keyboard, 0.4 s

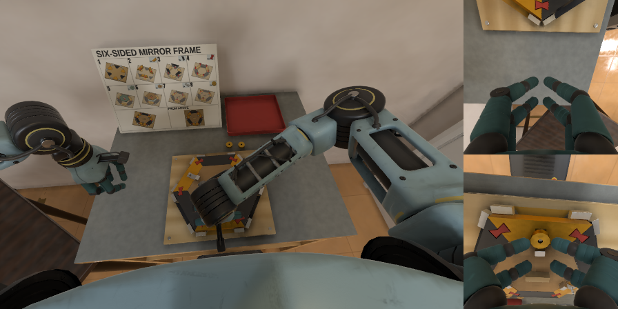R -39 544 133, -3 99 15, -99 0 -17, 25, tips 18 -21 109, 19 21 109, -19 21 109, -19 -20 109. L -313 447 192, 0 100 0, 10 0 -99, 7, tips 19 12 131, 19 -11 131, -19 -12 131, -19 11 131. Base. Head -5 58. Camera 587, 0 85 53, 100 0 0

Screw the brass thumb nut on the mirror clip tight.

R> a11 f1 s12 q49 x1
